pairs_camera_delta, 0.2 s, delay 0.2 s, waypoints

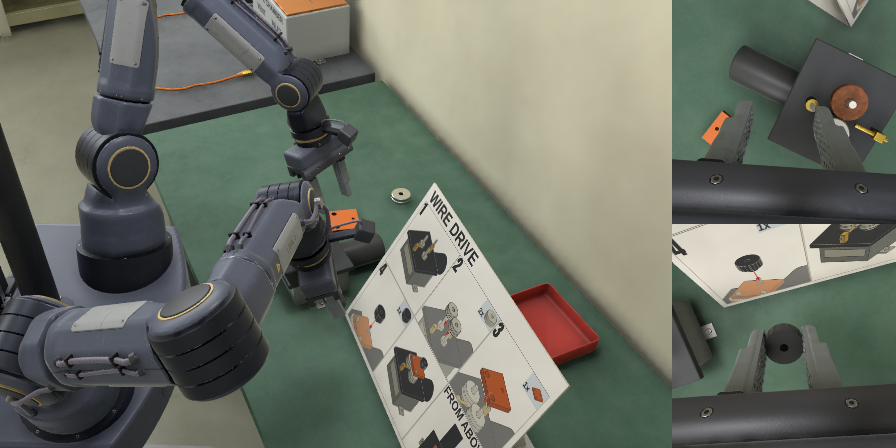R -1 118 1176, 29 62 73, 13 73 -67, 28. L -5 -46 1359, 26 80 54, -72 53 -45, 49. Base. Camera 1023, 0 -76 -65

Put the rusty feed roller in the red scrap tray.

R: position x=+0 y=+0 z=+0 rotation rx=+0.2 ry=-0.2 rz=+0.4 grip=-28 | L: position x=-40 y=+56 z=-18 rotation rx=-4.5 ry=+12.3 rz=+15.4 | base forward=+0 left=+0 turn_left=+0.0
